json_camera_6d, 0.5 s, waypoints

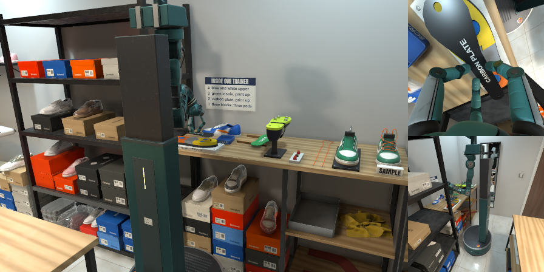R -55 -34 1832, 0 96 27, -100 0 -1, 32, tips 0 -21 151, 25 15 154, -19 11 152. Base. Camera 559, -3 -96 -27
{"arm": {"position": [-0.055, -0.034, 1.832], "rotation": [0.007, 0.274, -0.962, -1.000, 0.003, -0.006], "gripper": 0.032, "thumb": [0.000, -0.021, 0.151], "index": [0.025, 0.015, 0.154], "middle": [-0.019, 0.011, 0.152]}, "base": [0.000, 0.000, 0.000]}

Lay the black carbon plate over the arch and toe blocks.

{"arm": {"position": [-0.062, -0.017, 1.831], "rotation": [0.067, 0.219, -0.974, -0.998, 0.016, -0.066], "gripper": 0.018, "thumb": [0.000, -0.020, 0.151], "index": [0.016, 0.010, 0.151], "middle": [-0.015, 0.009, 0.150]}, "base": [0.000, 0.000, 0.000]}
